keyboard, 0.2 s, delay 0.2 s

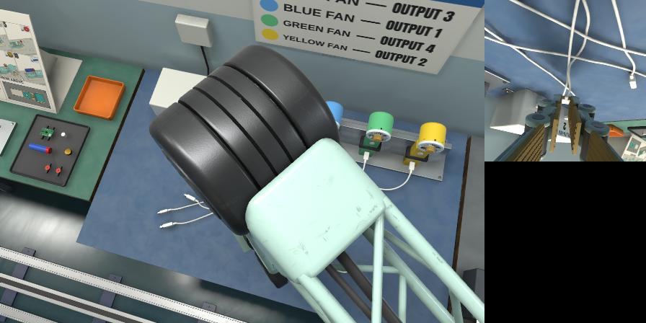R -130 985 324, -41 59 69, -86 -1 -51, 11. Base. Camera 1060, -8 94 34, 100 9 0

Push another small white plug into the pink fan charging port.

> d28 w8 e8 x5
